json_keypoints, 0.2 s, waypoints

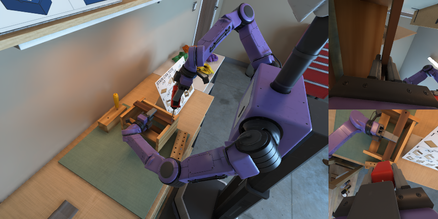R 417 22 355, 24 12 -96, 46 -89 0, 46. L 537 3 156, -10 -99 -1, 0 -1 100, 16. Base. Camera 218 633 874, 27 -66 -70, -89 -45 9
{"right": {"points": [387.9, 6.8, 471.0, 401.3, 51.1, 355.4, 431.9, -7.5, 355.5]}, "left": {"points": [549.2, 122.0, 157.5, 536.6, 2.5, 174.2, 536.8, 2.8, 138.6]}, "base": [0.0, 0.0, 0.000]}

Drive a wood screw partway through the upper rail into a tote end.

{"right": {"points": [391.3, 7.0, 460.6, 406.7, 46.6, 344.9, 432.4, -3.4, 344.9]}, "left": {"points": [550.6, 121.9, 153.3, 538.1, 2.4, 161.4, 538.2, 2.7, 141.4]}}
